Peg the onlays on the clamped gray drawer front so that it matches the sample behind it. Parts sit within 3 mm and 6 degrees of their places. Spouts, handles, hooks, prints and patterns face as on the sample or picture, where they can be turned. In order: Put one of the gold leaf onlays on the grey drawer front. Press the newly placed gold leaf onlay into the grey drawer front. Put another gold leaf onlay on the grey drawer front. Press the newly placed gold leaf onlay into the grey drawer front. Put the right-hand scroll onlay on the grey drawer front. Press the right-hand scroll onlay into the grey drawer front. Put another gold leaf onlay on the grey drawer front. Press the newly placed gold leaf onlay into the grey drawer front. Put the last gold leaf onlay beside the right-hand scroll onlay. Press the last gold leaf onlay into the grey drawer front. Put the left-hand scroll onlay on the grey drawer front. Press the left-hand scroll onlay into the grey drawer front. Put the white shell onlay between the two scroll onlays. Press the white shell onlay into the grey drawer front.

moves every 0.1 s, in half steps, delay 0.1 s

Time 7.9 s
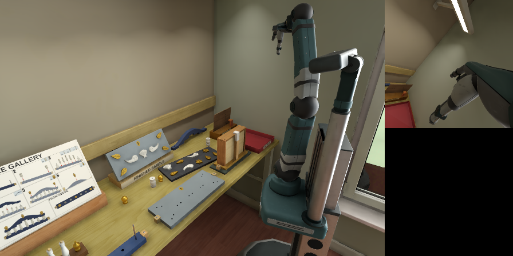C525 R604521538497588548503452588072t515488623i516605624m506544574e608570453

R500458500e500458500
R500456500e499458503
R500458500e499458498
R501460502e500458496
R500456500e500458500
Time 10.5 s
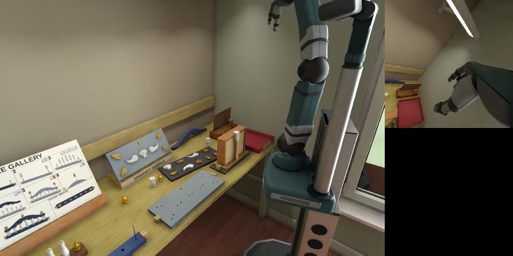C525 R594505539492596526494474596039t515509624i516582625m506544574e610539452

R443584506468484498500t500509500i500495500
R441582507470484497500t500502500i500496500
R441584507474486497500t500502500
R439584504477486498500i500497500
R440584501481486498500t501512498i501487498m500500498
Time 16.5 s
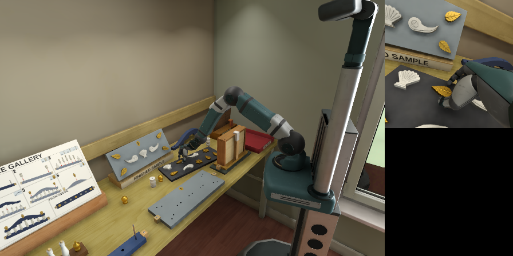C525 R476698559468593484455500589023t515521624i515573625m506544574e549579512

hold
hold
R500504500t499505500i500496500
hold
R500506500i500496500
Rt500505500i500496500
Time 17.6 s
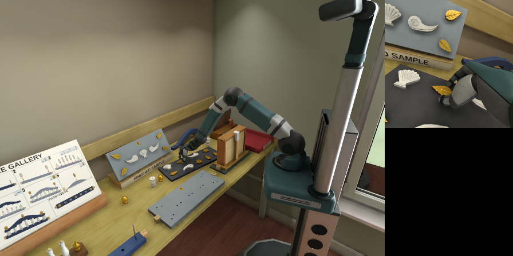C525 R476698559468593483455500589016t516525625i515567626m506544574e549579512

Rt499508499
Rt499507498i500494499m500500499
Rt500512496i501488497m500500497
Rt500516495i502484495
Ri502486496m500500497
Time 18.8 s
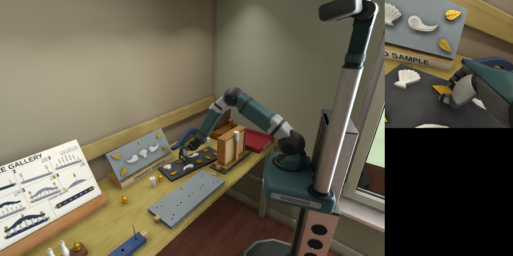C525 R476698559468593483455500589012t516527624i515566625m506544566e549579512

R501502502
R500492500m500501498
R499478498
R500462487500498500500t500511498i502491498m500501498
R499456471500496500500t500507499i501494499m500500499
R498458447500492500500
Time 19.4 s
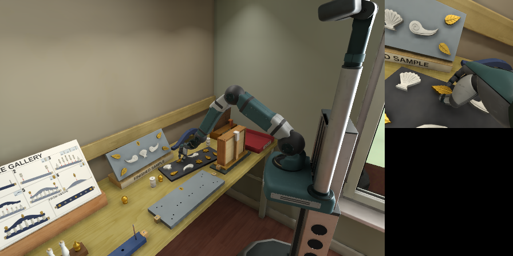C525 R476693557468593483454500589013t515528625i516566625m506545563e552574509

R497464428498490501500m500499501
R496476408498488501500
R495490397498484501500
R494500395498484501500i501492498m500500501
R493502394499484503500i501493498
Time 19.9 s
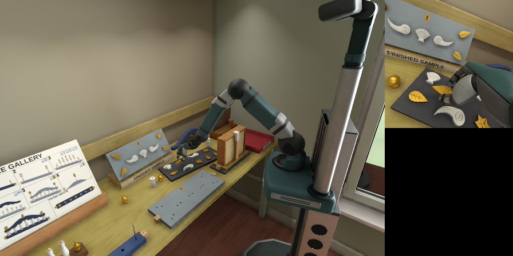C525 R475687535470593479444500583013t515527625i515567625m506544563e552565499

R493500392499482503500
R494500391498482501500
R494500391498482501500t501507498
R493500392498480501500t501509498i501492499
R493500392498480501500t501508498i501493499
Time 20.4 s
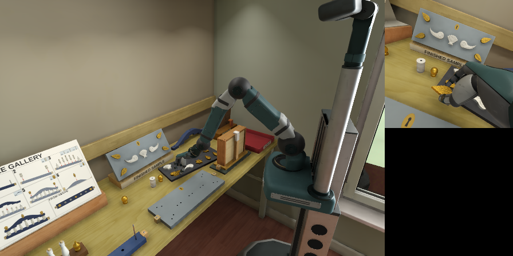C525 R474687507472592474431500573013t515527625i515567625m506544564e551562487

R494500391498480501500
R493500389498480501500t501509498i501491498m500500499
R493500389498480501500t501510497i501489497
R494500391498480501500t501512497i501488496
R494500391498480501500t501513497i501486496
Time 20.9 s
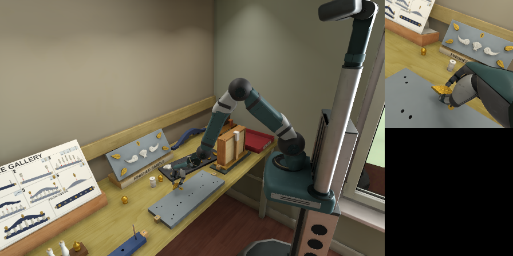C525 R473687479477592468419500559012t516528624i515567625m507544563e549561475

R494500391498478501500t501515496i502486496
R495500393498480501500
R496500399498482501500
R496502412498484501500m500501499
R498516434498488501500
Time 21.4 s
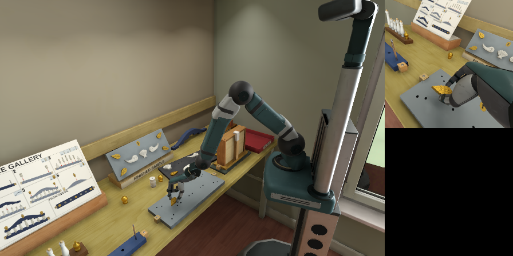C525 R472687452482591463410500543012t515528624i515566625m507544563e548562464

R500530455497492499500
R499532476t501510498i501490498
R500526491500498500500t501506499i501494499
R501514497m500499501
hold
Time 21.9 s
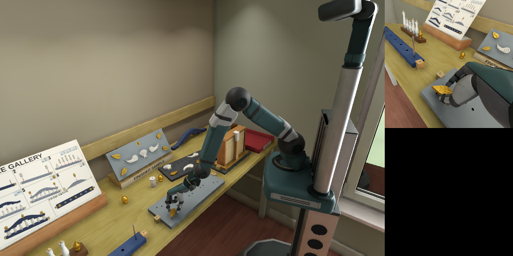C525 R472694444485591462408500538013t516527625i515567625m507545562e543567461

R500500500m500500502
hold
hold
R499502503499502498500
R497504504
R496504502499502498500
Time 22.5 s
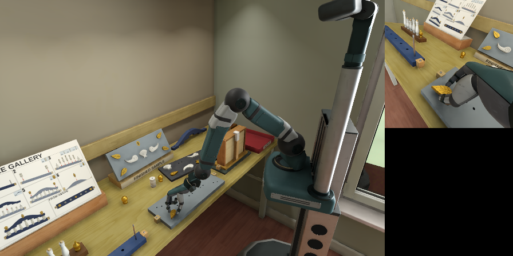C525 R471694444485591461408501539013t516527625i515567625m507545564e543567461

R498504501
R500504500504496498500
R503502501505494497500
R503502501502498499500
R502502499496504502500
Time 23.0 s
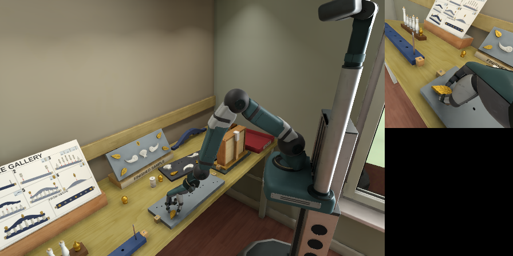C525 R471695445487592463407502537013t516527625i515567626m507545564e543567461

R501502497493508504500
R499502498493508504500
R497502499498502501500
R496502502505496497500
R497502499511488495500
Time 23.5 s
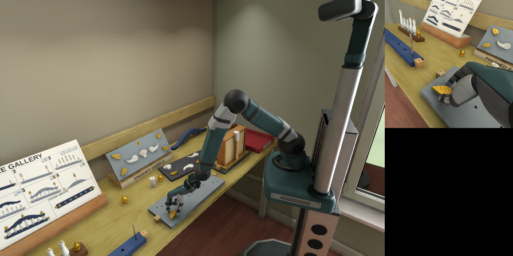C525 R471695444484590460408502540013t516527625i515567625m507545564e542568461

R499502498512486496500t501508498i501492498
R502502499502498499500t500509498i501491498m500500499
R503504501490510503500t500511497i501489497
R503504501487516505500t500512497i501488497
R503504501487514505500t501513496i502487496
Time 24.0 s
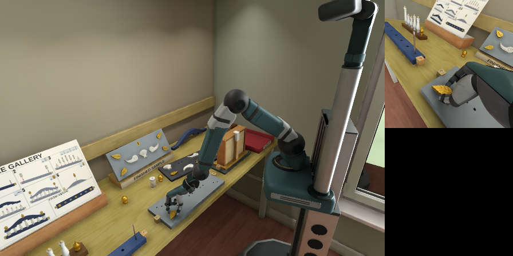C525 R471696444485591461408502539013t516528625i515566625m507545563e542568460

R500504500496502502500t501514496i502485495
R499504498508492498500
R499504498507492496500i502486496m500500499
R500504500504496498500
hold
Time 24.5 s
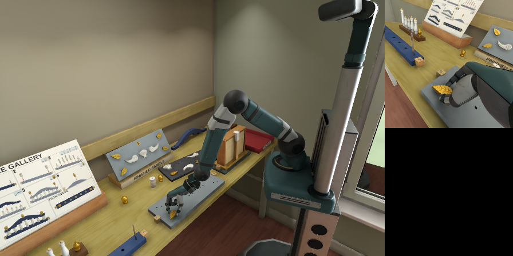C525 R471696444485591461408502539012t516528624i515566625m507545563e542569460

hold
R500504500
R499508498501500497500
hold
R502506499
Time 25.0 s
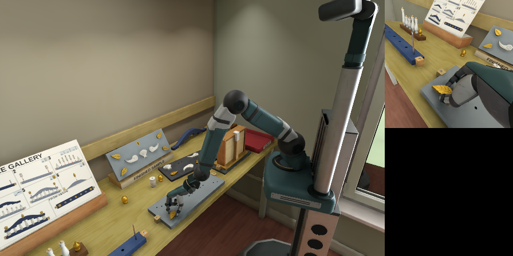C525 R471696444486591461408502539012t516528624i515566625m507545562e542569460

hold
hold
R500502500500500500500t500511497i502489497
R500498500t500504499i501496499
R500490500t500499500i500501500
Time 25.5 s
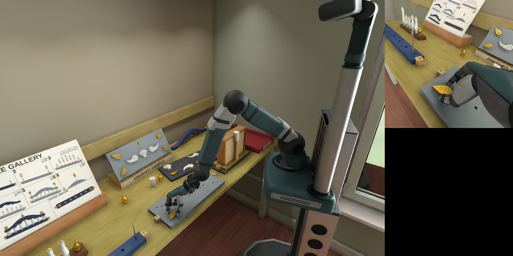C525 R471696444486591462408502539013t516527624i515566625m507545562e542569460

R502482499t500497500i500503500
R508478494t500496500i500504500
R519482488501498502500t500495500i500503500m500500501
R523492484499496503500i500502500m500499505
R526500480499496503500i500501500m500498507
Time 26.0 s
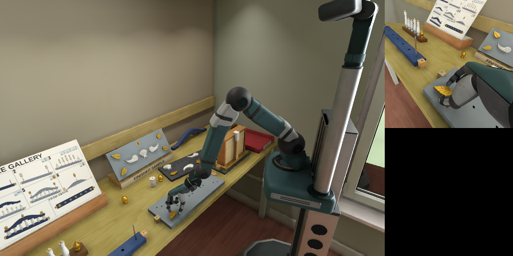C525 R474692442485591461407501537020t516522624i515571625m507545564e545565460

R517504485501496502500t499499500i500501500m500498508
R508506494m500500506
R502512499500500500500m500501504
R500518500m500500502
R502522499i500501501m500500502
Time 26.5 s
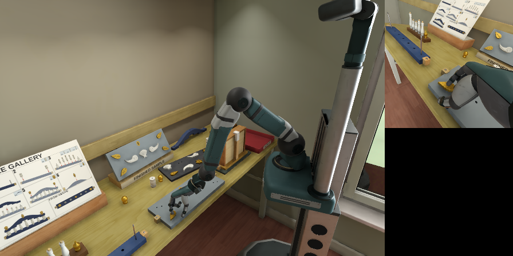C525 R476694441485591461407500536021t515521624i515571625m507543573e544566459

R501526497
R501528497
R503534496i499504501
R504536496
Ri498507502
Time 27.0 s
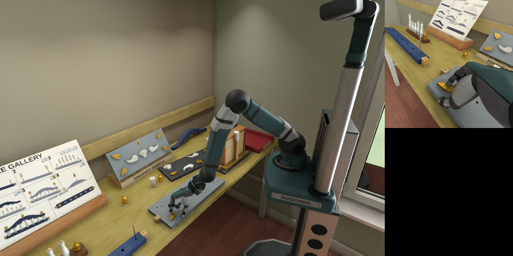C525 R476695441482590461407497536019t515521624i517567624m507543574e542568459

Ri497509502
Ri496510502
R505530493t500494500i496518502
R503512496500500496500i495520502
R499492503500500500500i495522502
R495478516500504500500i495521500
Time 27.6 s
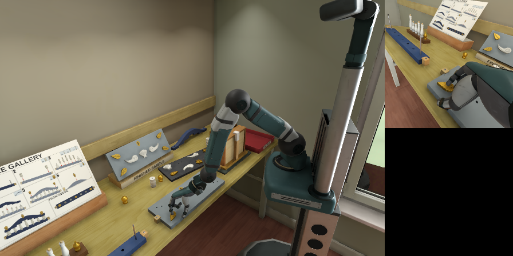C525 R476695442481590461407496536031t515516624i514582626m507543574e543567459

R495466530499506498500i499505499
R496460554501510497500i502493500
R491464576503514496500i503490500
R488478596503518496500i502492500
R487490607503520496500i501496500
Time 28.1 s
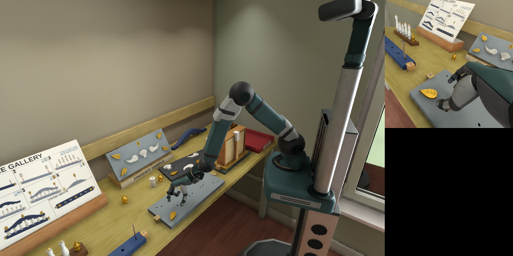C525 R474686458479591464411497545031t515515624i515580625m507543574e549561467

R487496612503520496500
R486500615504520496500
R487502616505518497500
R487500616505518497500
R488500614503518496500
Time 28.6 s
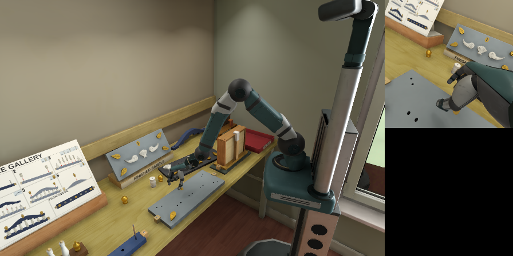C525 R470686487476593471420498560030t515515624i515579626m507543574e549562479

R488500614503518496500
R489500615503518496500
R490502613503516496500
R490510606503514496500
R490522592503512496500
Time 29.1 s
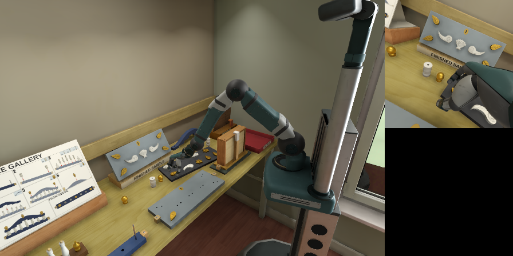C525 R466687516475594476430500572030t515515624i515579626m507543574e548566491

R494530568502508499500
R497532547502506499500
R500520527
hold
R501500502
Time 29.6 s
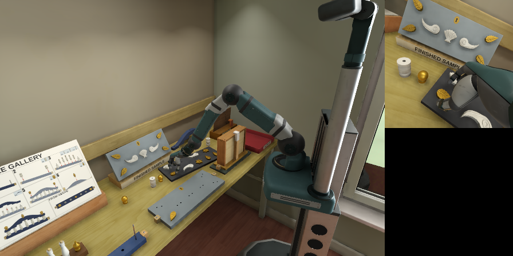C525 R465693526476595478434500575030t515515624i515579626m507543574e545572497

hold
R500502500t500504500i500495500
R500512500
R500522500t500504500i500494500
R500524500t500504500i500494500
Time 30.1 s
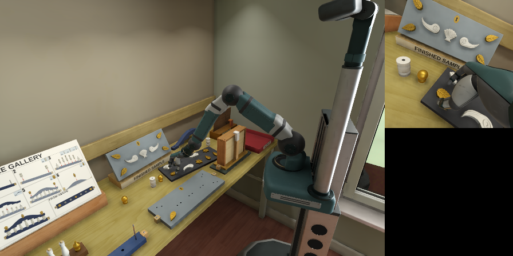C525 R465695526476595479434500575025t515519624i515574626m507543574e544574497

R498520501t500504500i500494500
R500516500t500504500i500494500
R500512500t500504500i500494500
R500506500t500504500i500494500
Rt500505500i501494500
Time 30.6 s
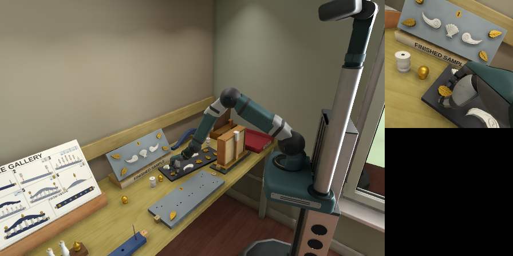C525 R465698526476595479434500575017t515523625i515566626m507543574e543576498

Rt500506500i500499500
Rt500502499i501496499
Rt500507498i501491497m500500499
Rt500512497i502485496m500500497
Rt500516496i502483495
